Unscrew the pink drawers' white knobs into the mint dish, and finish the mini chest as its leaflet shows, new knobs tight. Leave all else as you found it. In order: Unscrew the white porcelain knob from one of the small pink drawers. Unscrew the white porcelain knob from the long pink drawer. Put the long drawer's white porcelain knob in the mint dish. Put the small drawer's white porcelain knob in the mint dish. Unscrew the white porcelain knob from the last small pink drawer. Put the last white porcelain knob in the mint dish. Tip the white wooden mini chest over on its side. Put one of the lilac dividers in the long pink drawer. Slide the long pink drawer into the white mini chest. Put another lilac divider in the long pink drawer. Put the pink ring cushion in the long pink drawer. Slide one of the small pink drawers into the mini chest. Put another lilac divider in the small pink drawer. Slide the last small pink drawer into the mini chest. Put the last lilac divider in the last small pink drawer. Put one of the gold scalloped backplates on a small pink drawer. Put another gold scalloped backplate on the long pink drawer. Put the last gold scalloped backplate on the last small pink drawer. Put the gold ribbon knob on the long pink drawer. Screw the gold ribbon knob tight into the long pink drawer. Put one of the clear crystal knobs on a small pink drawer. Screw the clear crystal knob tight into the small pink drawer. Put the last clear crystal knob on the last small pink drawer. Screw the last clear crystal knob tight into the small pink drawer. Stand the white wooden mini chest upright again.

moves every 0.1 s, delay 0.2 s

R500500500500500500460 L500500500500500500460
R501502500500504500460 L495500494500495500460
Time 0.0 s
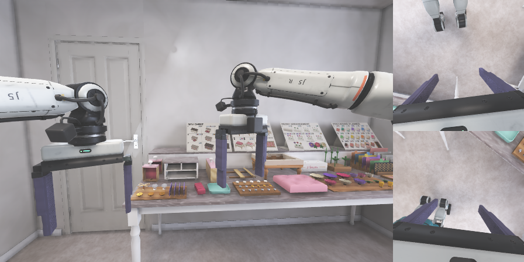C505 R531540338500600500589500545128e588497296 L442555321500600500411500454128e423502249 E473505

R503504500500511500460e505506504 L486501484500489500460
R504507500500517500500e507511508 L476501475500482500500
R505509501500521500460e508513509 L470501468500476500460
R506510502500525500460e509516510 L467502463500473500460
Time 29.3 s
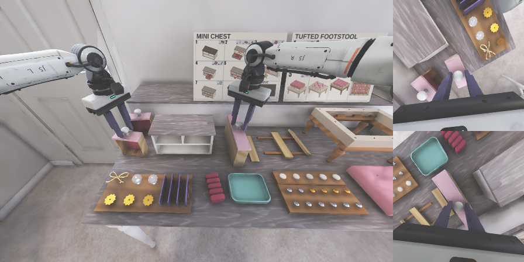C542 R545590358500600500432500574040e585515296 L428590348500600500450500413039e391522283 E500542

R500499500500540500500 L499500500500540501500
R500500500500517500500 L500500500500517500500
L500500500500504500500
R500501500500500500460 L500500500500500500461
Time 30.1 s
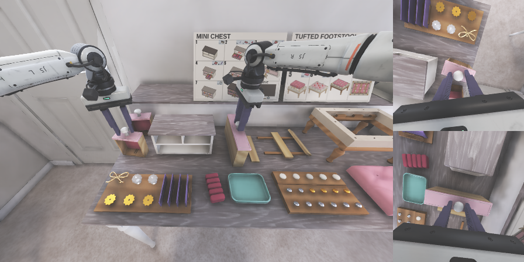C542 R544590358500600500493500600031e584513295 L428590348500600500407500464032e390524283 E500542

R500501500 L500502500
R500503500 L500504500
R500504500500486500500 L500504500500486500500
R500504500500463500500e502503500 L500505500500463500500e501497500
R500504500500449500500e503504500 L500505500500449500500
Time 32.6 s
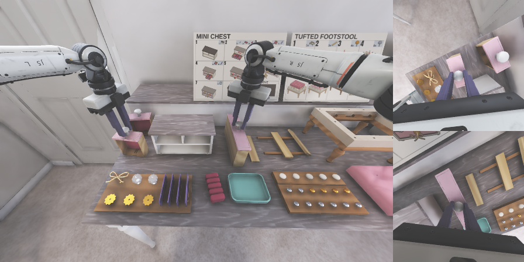C542 R544590358500600500587500451029e588523297 L429590348500600500520500598029e393515283 E500542

R500504500500446500500 L500505500500445500500e502496500
R500504500500460500500 L500505500500459500500e501497500
R500504500500482500500 L500505500500482500500e500500500
Le500501500
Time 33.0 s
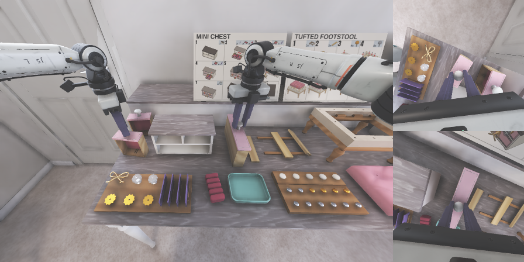C542 R544590358500600500596500529029e588524297 L429590348500600500443500582029e394512283 E500542

R500504500500499500500
R500501501500500500500 L500501501
hold
hold
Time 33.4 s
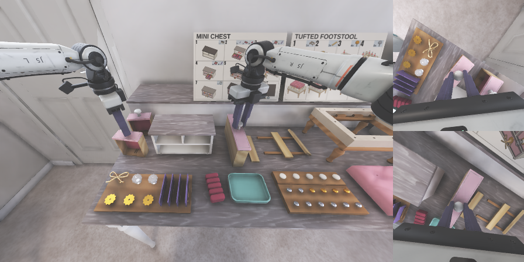C542 R544590358500600500593500537029e588524297 L429590348500600500437500578029e394511282 E500542

hold
hold
R500501500500500500510 L500501500500500500510
hold
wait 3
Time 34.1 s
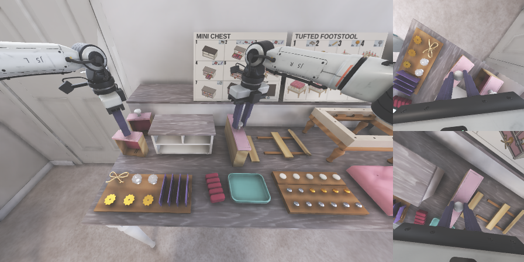C542 R544590358500600500593500537029e588524297 L429590348500600500437500578038e395511282 E500542

hold
R500500500500510500500 L500500500500510500500
R500502500500532500500 L500502500500532500500
R500503500500548500500 L500504500500549500500
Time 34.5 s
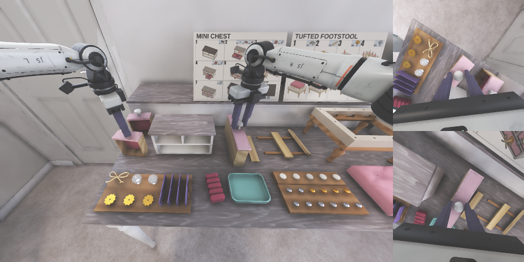C542 R544590358500600500594500535039e588524297 L429590348500600500439500579039e395511282 E500542

R500501500500553500500 L499502500500554500500
R500499500500554500500 L500500500500554500500
R500499500500554500500 L500499500500554500500
R500500500500554501500e500494499 L500500500500554500500e498503499
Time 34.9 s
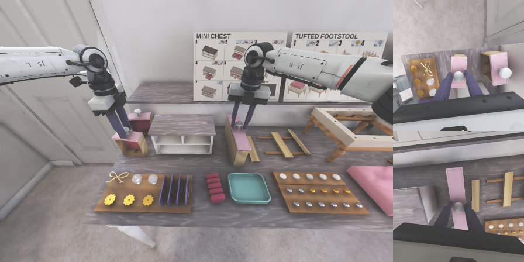C542 R545591358500600500593500464039e588524297 L429591348500600500507500600039e393514282 E500542

R500500500500554501500 L500500500500554500500
R500500500500554500500 L500499500500554500500
R500500500500555500500 L500500500500554500500
R500499500500555500500 L500500500500554500500
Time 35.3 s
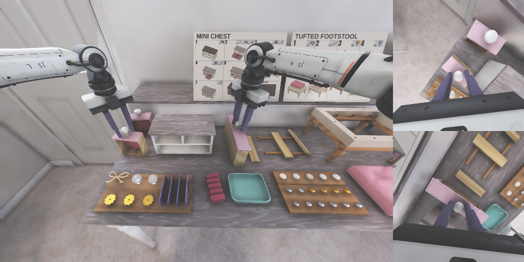C542 R545591358500600500536500407039e588522297 L429590348500600500579500562039e392516283 E500542

R500499499500554501500 L500500500500554500500e499502500
R500500500500554501500 L500500500500554500500
R500500500500554500500 L500500500500554500500
R500500500500554500500e498493499 L500500500500554500500
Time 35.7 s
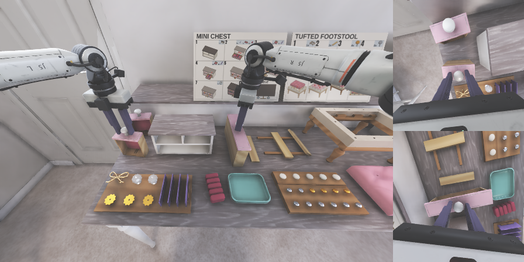C542 R545590358500600500454500411039e588521297 L428590348500600500599500483039e392519283 E500542

R500500500500554500500 L500499500500554500500
R500499500500554500500 L500499500500554500500
R500499500500554500500 L500500500500554500500e500502501
R500499500500554500500 L500500500500554500500
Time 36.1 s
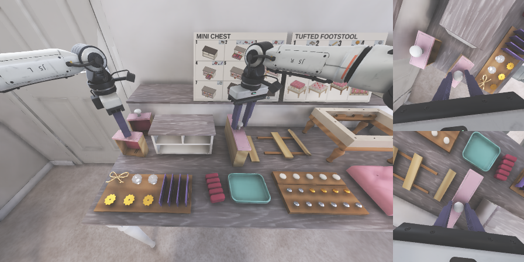C542 R545590358500600500403500475039e587518296 L429590348500600500553500415039e391521283 E500542

R500500500500554500500 L500499500500554500500
R500500500500554500500e497492498 L500500500499554500500
R500500500500554500500 L500500500500554500500
R499499500500554500500 L500500500500555500500e500501500
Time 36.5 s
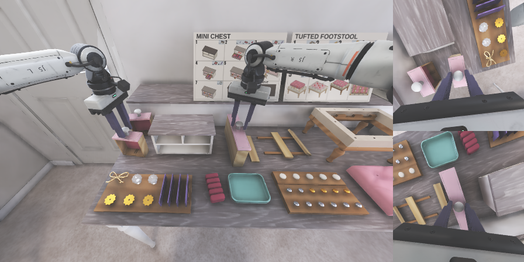C542 R545590358500600500416500555039e586516296 L428590348500600500473500404039e391522283 E500542

R499499500500554500500 L500499500500554500500
R500499500500543500500 L500499501500543500500
R500500500500522500500 L500500500500522501500
hold
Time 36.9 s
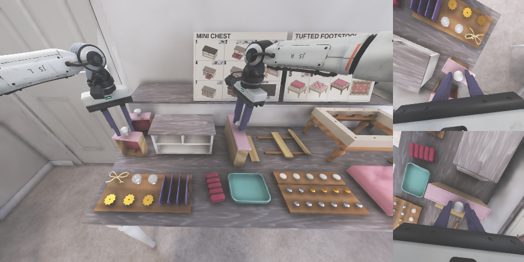C542 R544589358500600500482500598039e584513295 L429589348501600500411501454039e391523283 E500542

hold
R501500500500499500461 L500500500500500500461
hold
hold
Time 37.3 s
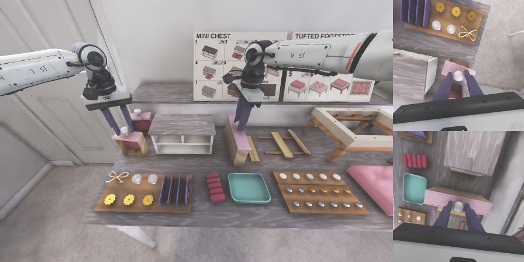C542 R544590358500600500494500600039e584512295 L429589348500600500407500464039e391523283 E500542

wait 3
R500501500 L500501500
R500503500 L500503500
R500505500500490500500 L500505500500489500500
R500505500500468500500 L500505500500467499500
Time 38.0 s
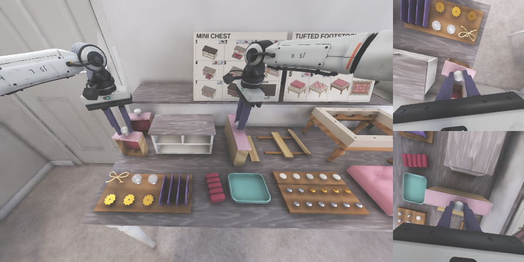C542 R545590358500600500493500600030e584513295 L429590348500600500407500464030e391523283 E500542

R500505500500451500500 L500505500500451499500
R500505500500446500500 L500505500500446500500e500496499
R500505499500445500500 L500505500500446499500e500495499
R500505499500445500500 L499505500500446499500
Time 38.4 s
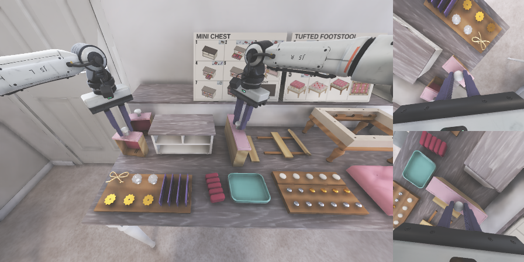C542 R545590359500600500443500582030e585514296 L429590348500600500438500421030e391523284 E500542

R500505499500445500500 L499505500500445500500
R500505499500445500500 L500505500500445500500
R500505499499445499500e500504501 L499505500500445500500
R500505499499445499500e500503501 L499505500500445500500
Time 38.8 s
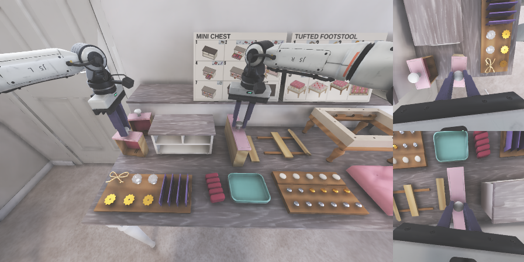C542 R544590359500600501401500513030e586517296 L429590348500600500517500401030e391521283 E500542

R500505499499445499500 L499505500500445500500
R501505499499445499500 L500505500500445500500e501495499
R501505499500445499500 L500505500500445500500
R501505499500445499500 L500505500499445500500
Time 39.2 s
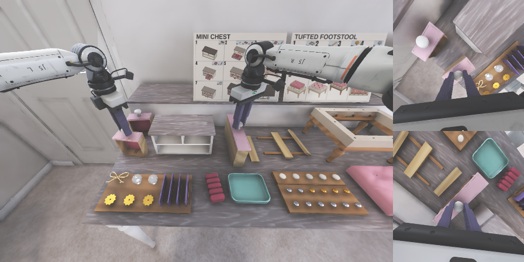C542 R544590359499600500424500435030e587519296 L429590348500600500585500447030e391520283 E500542

R501505500500445499500 L500505500499446500500
R501505500500445499500 L500505499500446500500
R501505500501446499500 L500505499500445500500e501494499
R501505500501446499500 L500505500499445500500
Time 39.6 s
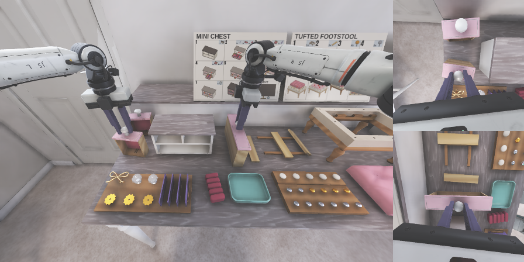C542 R544590358499600500498500400030e587521297 L429589349500600501596500527030e392518283 E500542

R500505500501445499500e501503501 L500505500499445500500
R500505500500445499500e501503500 L500505500500445500500
R500505501500445500500e502502499 L500505500500445500500
R501505501500445500500 L500505500499445499500
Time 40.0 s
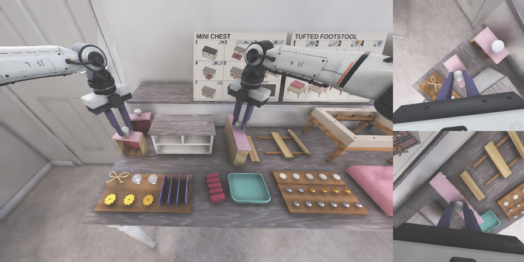C542 R544590358500600500572500431030e588523297 L429590349500600501544500590030e393516283 E500542

R500505501500445500500 L500505500500446499500
R500505501500445500500 L500505500500446500500
R500505501500456500500 L500505500499456500500
R500505501500477500500 L500505500499477500500
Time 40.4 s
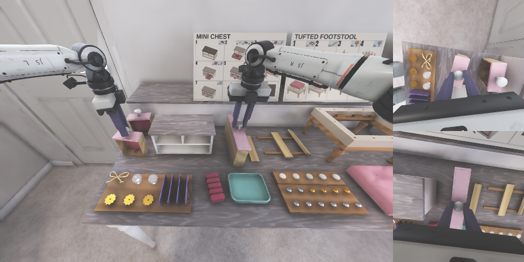C542 R544590358500600500600500508030e588524297 L429590348500600501463499593030e393514283 E500542

hold
hold
R500501501 L500501501500500500500
hold
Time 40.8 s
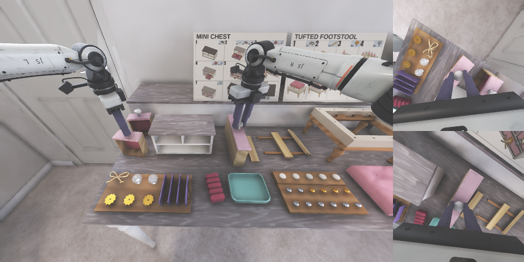C542 R545590358500600500593500537030e588525297 L429590349500600500437500578030e394513283 E500542

hold
hold
R500501501500500500510 L500501501500500500510
R500501501500500500509 L500501501500500500509
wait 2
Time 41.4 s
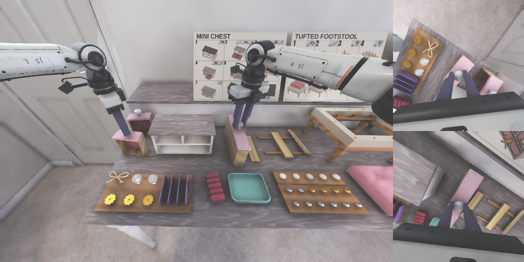C542 R545590358500600500593500537030e588525297 L429590348500600500437500577030e394513282 E500542

hold
hold
R500500499500501500500 L500500499500501500500
R500501499500517500500 L500501499500517500500
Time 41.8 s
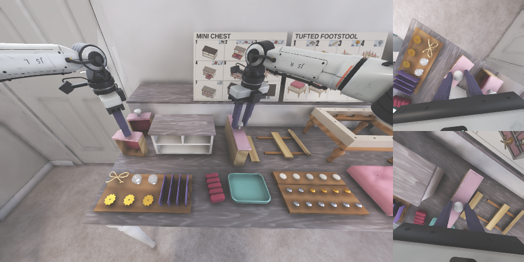C542 R545590358500600500593500537039e588525297 L429590348500600500437500577039e394513282 E500542

R500503500500539500500 L500503500500539500500
R500503500500551500500 L500503500500551500500
R499501500500553500500 L500502500500553500500
R500500500500554500500 L499500499500554500500
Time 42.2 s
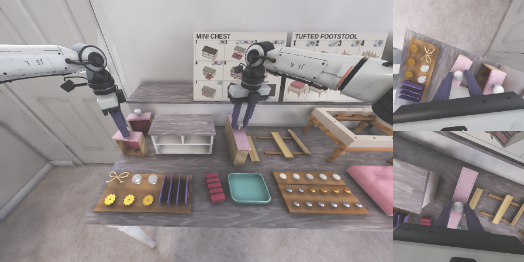C542 R545590358500600500600500509039e589525297 L429590348500600500462500593039e393514282 E500542

R500500500500554500500 L499500499500554500500e498504500
R500499500500554501500e500495499 L500500501500554500500
R500499500500554501500 L501500500500554500500
R500500500500554501500 L501499500500554500500
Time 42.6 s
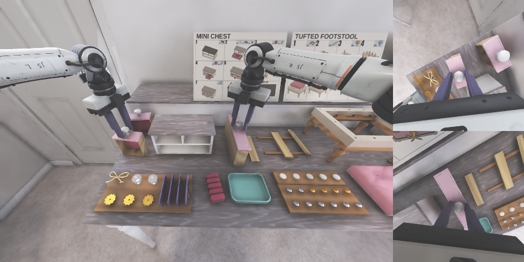C542 R544591358501600500574500432039e588524297 L428591348500600500543500590039e392517283 E500542

R500500500500554500500 L500500500501554500500
R501500500500554500500e498494499 L500500500501554500500e497502499
R500499500500554500500 L500500500500554500500
R500499500500555501500 L500499501500554500500
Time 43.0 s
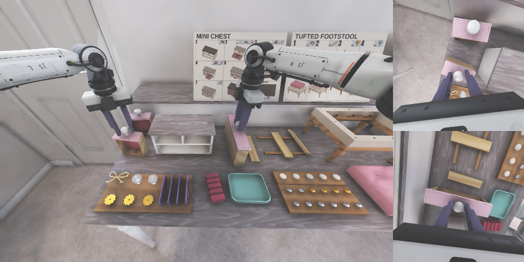C542 R544590358500600500499500400039e588522297 L429590348500600500596500529039e392519283 E500542

R500500500500555501500 L499500500500554500500
R500500500500554500500 L500500500500554500500
R500499500500554500500 L500500500500554500500e500501500
R500499500500554500500e497492499 L500499500500554500500
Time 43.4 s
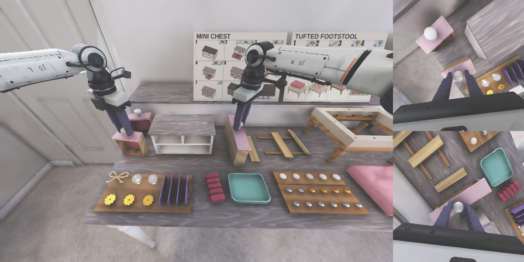C542 R545590358500600500425500434039e587520296 L428590348500600500585500448039e391521283 E500542

R500500500500554500500 L500499500500554500500
R499500500500554500500 L500500500500554500500
R500500500500554500500 L500500500500554500500
R500500500500554500500 L500500500500555500500
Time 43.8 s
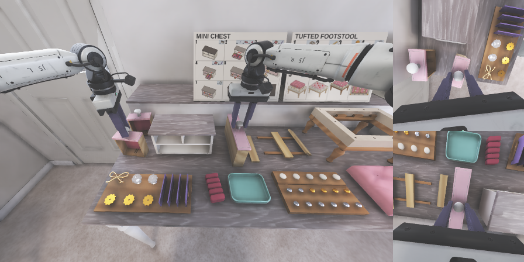C542 R545590358500600500401500512039e586517296 L429590348500600500519500402039e391522283 E500542

R500499500500554500500 L500500500500555501500
R500499500500554500500 L500499500500554501500e501500501
R500499500500553501500 L500499500500553500500
R500500500500537500500e496493499 L500500500500537500500
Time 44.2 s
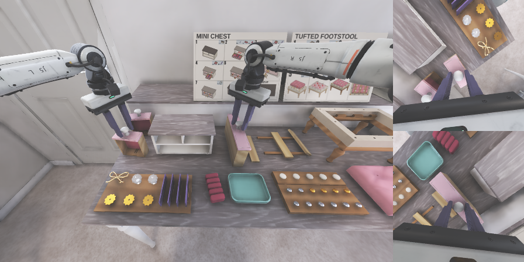C542 R545590358500600500442500582039e586515296 L428590348500600500439500421039e390524283 E500542

R500500500500515500500 L500501500500515500500
R500500500500503500500 L500500500
R501501499500500500461 L500500500500500500461
hold
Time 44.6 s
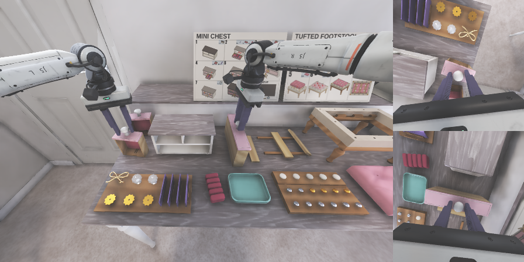C542 R544590358500600500493500600039e585513295 L429590348500600500407500464039e390524283 E500542

R500500500 L500500500
hold
hold
R500501500 L500501500
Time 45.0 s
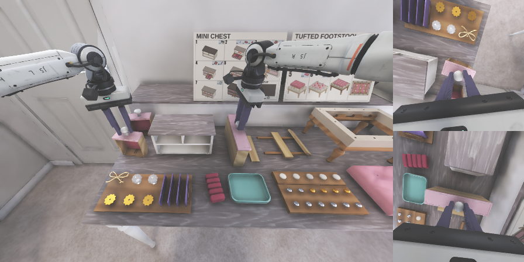C542 R545590358500600500493500600030e585513295 L429590348500600500407500464030e390524283 E500542

R500503500500499500500 L500503500500499500500
R500504500500483500500 L500504500500483500500
R499504500500461500500 L500504500499461500500
R499504500500449500500 L500504500499449500500e501495499
R500504500500446500500 L500504500500446500500
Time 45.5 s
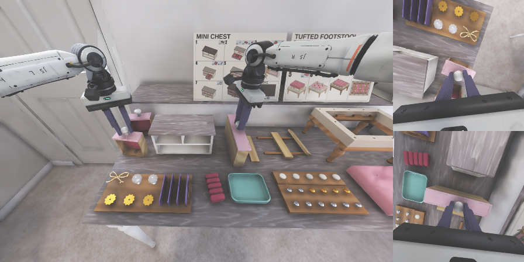C542 R545590358500600500483500598029e585513296 L429590348500600501411500454030e390524284 E500542

R500504500500445500500 L500504500500445500500
R500504500500445500500 L500504500500445499500
R500504500500445499500 L500504500500445499500
R500504500500445499500 L500504500500445500500
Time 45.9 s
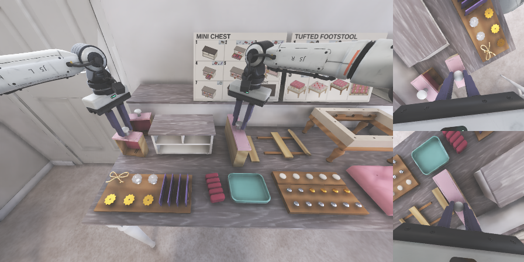C542 R545590358500600500417500556029e586516296 L429590348500600500471500404030e391522283 E500542

R500504500500445500500 L500504500500445500500e501496500
R500504500500445500500 L500504500500446500500e501494499
R500504500500445499500 L500504500500446500500
R500504500500445499500 L500504500500445499500
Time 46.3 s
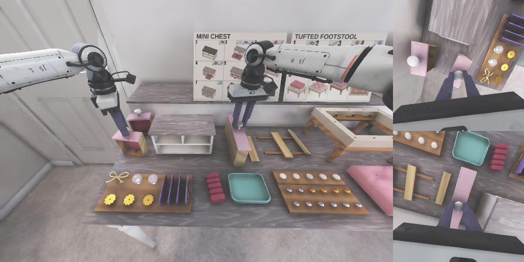C542 R545590358500600500403500476029e587519296 L429590348500600500552500415030e391521283 E500542

R501505500500445500500e501503501 L500504500500445500500
R501505500500446500500 L500504500500445500500
R500505500500446499500 L500504500499445500500
R500505500501445499500 L500504500499445500500e502495500
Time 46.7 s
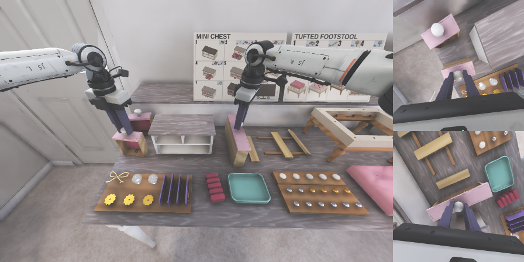C542 R544590358499600500453500411029e587521297 L429590348500600501598500481030e391520283 E500542

R501505501501445499500 L500505500500445500500e501494499
R500505501501445499500 L500505500500445500500e501496499
R500504501501445499500 L500505500500446499500e501497500
R500504501500445500500 L500505500500446499500
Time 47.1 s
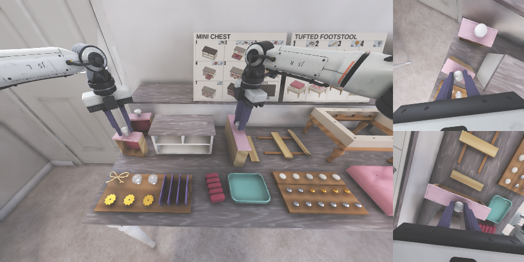C542 R544590358500600500534500406029e588522297 L428590348500600500579500561030e392518283 E500542

R500505501500445500500 L500505500500445499500
R500505501500445500500 L500505500500445499500
R500505501500445500500 L500505501500445500500
R500504501500446500500 L500505500499446500500e503495500
